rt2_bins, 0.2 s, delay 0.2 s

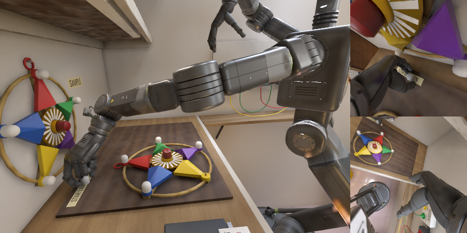R 271 155 1271, -33 -24 -91, 78 48 -40, 96, tips 15 -12 123, 21 106 124, 4 106 125, -13 107 122, -28 104 102. L 391 733 888, 3 4 -100, 22 -97 -3, 32, tips 15 -23 125, 24 -70 126, 6 -70 126, -10 -40 66, -21 -39 60. Base. Camera -117 823 1211, 69 -65 -31, -69 -72 -4

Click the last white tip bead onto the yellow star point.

0 128 128 128 128 128 128 0 128 128 128 128 128 128 128 128 128 128 128 128 128 128 128 128 128 128 128 128 128 203 128 122 128 128 133 128 128 133 128 128 128 128 128 128 128 128 128 128
